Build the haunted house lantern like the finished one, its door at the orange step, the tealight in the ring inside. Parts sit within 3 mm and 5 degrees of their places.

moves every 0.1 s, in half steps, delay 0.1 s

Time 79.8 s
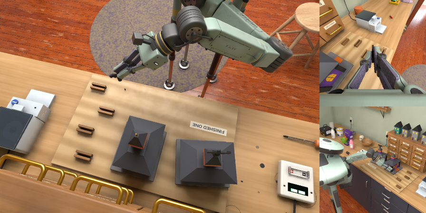C566 R469633339421558479474500597005e594646363

R513444462500462500500
R514448457500462500500
R513454453498462500500
R514460449498464500500
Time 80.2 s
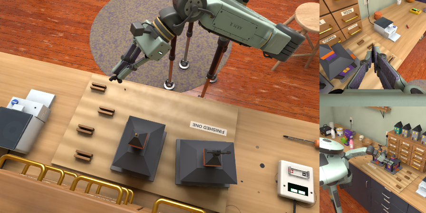C566 R472622330430558458448500586005e594630363

R517464446500464500500
R518466442500462500500
R518472440500462500500
R519476437498462500500
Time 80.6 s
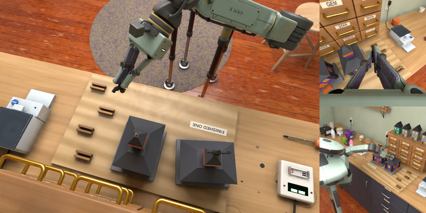C566 R475613317446558439425499566005e591615363

R521482437498462500500
R521486437500462500500
R519490437500462500500
R520494435500464498500
